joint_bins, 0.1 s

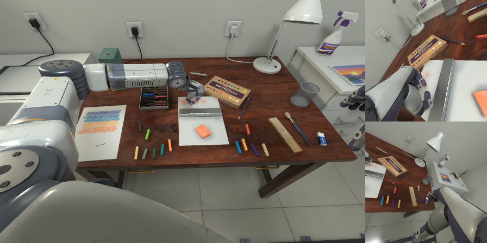R joints 111 53 -80 129 -100 94 -105, 449 -168 1081, 0 0 -100, 100 0 0, 96, tips 15 -12 123, 21 106 124, 4 106 125, -13 107 122, -28 104 102. L joints 73 53 -88 95 58 -49 38, 617 241 800, -2 -1 -100, -97 25 2, 6, tips 18 -32 106, 18 -62 108, 6 -43 74, -10 -40 66, -21 -39 60. Torso joints 620. Base. Camera 117 36 1326, 55 30 -78, 47 -88 0

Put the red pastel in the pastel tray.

128 128 128 128 128 128 128 255 128 128 128 128 128 128 128 128 128 128 128 128 128 128 128 129 115 127 120 139 133 105 15 128 128 128 128 128 128 128 128 128 128 128 128 128 128 128 128 128 128 128
